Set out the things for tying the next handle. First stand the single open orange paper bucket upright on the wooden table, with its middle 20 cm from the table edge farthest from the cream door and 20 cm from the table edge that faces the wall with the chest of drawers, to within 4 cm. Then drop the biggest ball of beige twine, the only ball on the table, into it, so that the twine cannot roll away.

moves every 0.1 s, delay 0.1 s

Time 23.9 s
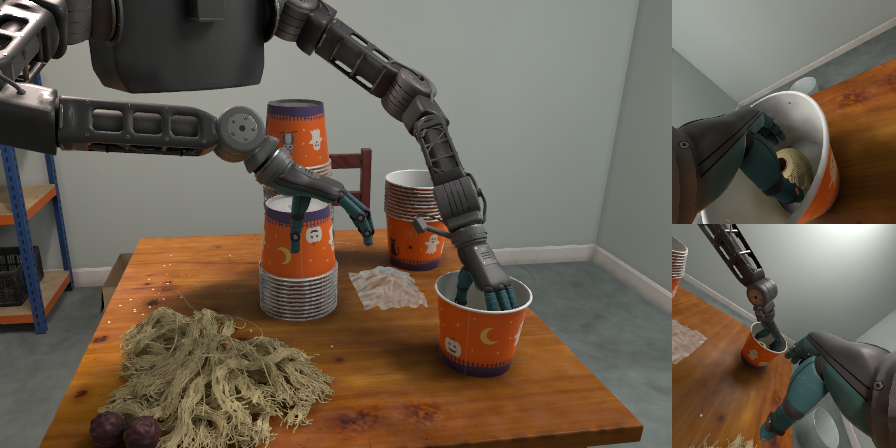C520 R497583462519598498598481500096t515488623i521606624m504606626r488606622e378526435 L562623472500600500455500590076t515499624i521408625m504407625r488407622e542538577

L500457501
L500452501e513479513
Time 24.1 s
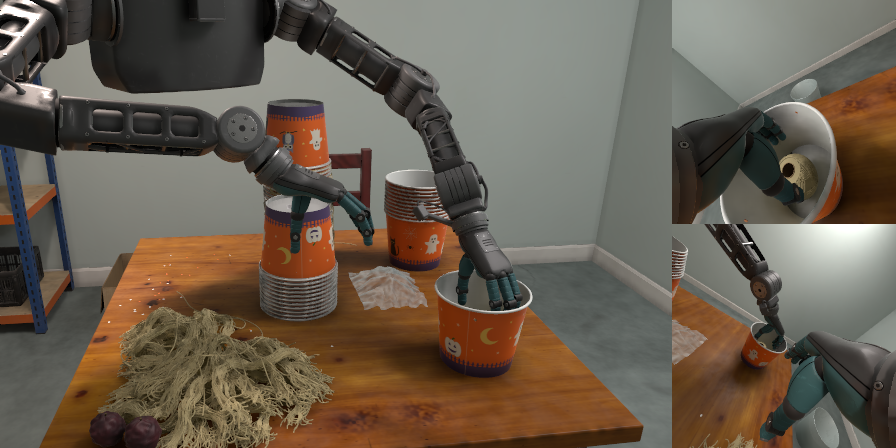C520 R497583462519598498598481500096t515488623i521606624m504606626r488606622e378526435 L562613472500600500455500590076t515499624i521408625m504407625r488407622e544535580

L499451503t500506500i500494500m500494500r500494500e512478513
L496451508t500513499i500489500m500486500r500489500e511479517
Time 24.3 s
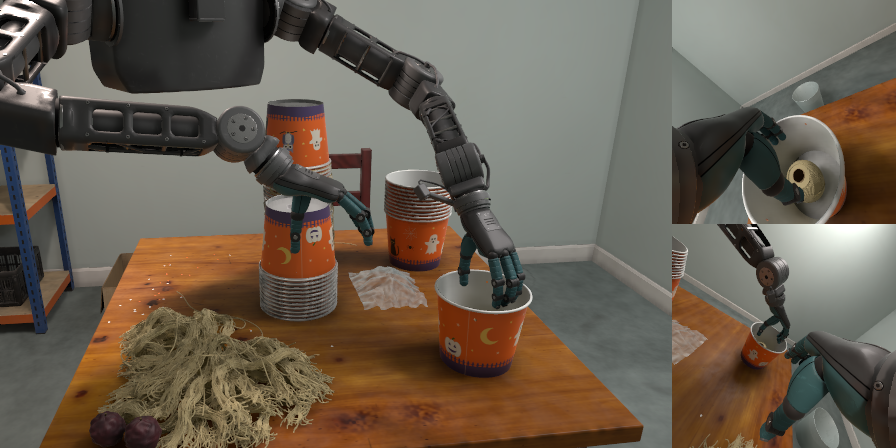C520 R497583462519598498598481500096t515488623i521606624m504606626r488606622e378526435 L562603472500600500455500589079t515500625i521406626m504406625r488406622e547531582

L492452514e510480522
L490455520i500493499r500493500
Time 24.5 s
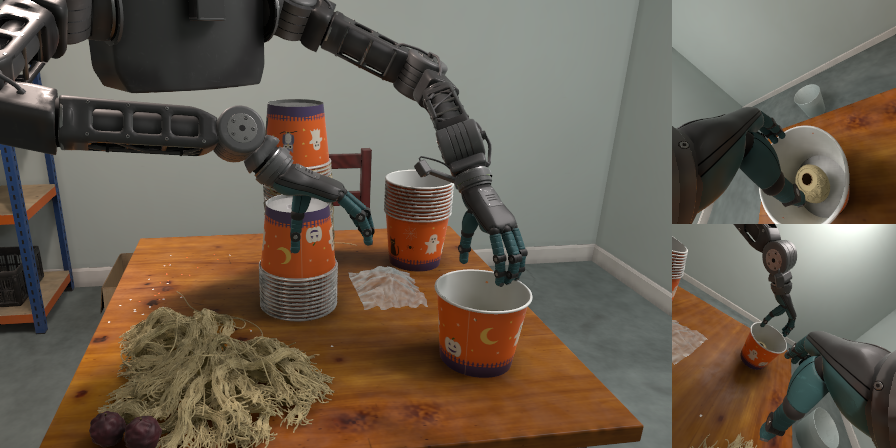C520 R497583462519598498598481500096t515488623i521606624m504606626r488606622e378526435 L561593475500600500455500589096t515510624i521397625m504395626r488397622e549527587

L489458521r500496500
L491467518t500501500
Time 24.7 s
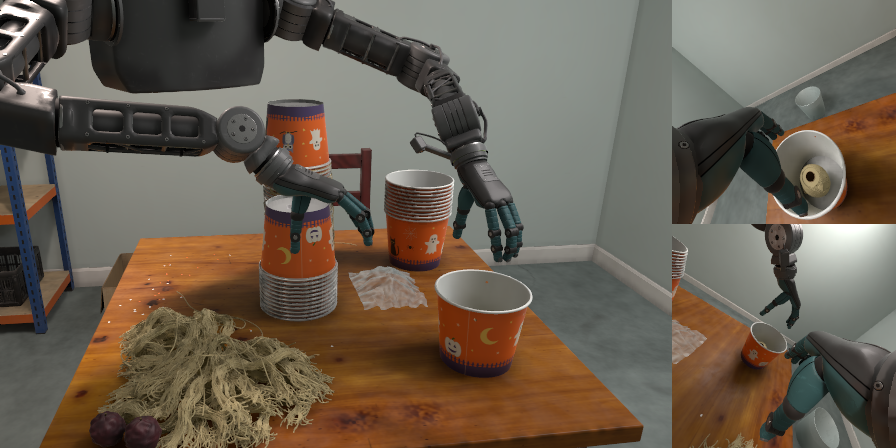C520 R497583462519598498598481500096t515488623i521606624m504606626r488606622e378526435 L559584479500600500455500589096t515512623i521395625m504394625r488394622e550523592

L493477513
L496488507
